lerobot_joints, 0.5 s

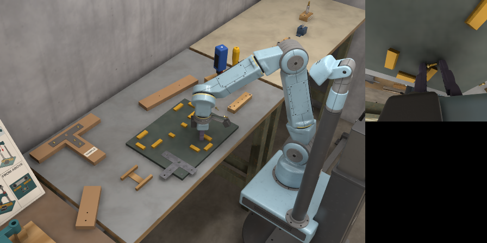R joints -5 11 41 113 -27 68 -10, 359 260 14, 0 1 -100, 67 -75 0, 25. Torso joints 312. Base. Camera -307 1201 1107, 47 -58 -66, -77 -63 1
{"j1.pos": -5.1, "j2.pos": 11.3, "j3.pos": 41.2, "j4.pos": 113.3, "j5.pos": -27.3, "j6.pos": 68.2, "j7.pos": -10.2, "grip.pos": 35, "t1.pos": 311.6, "forward.pos": 0.0, "left.pos": 0.0, "turn_left.pos": 0.0}

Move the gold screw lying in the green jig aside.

{"j1.pos": -5.1, "j2.pos": 11.4, "j3.pos": 41.1, "j4.pos": 113.3, "j5.pos": -27.3, "j6.pos": 68.1, "j7.pos": -10.2, "grip.pos": 0, "t1.pos": 311.5, "forward.pos": 0.0, "left.pos": 0.0, "turn_left.pos": 0.0}
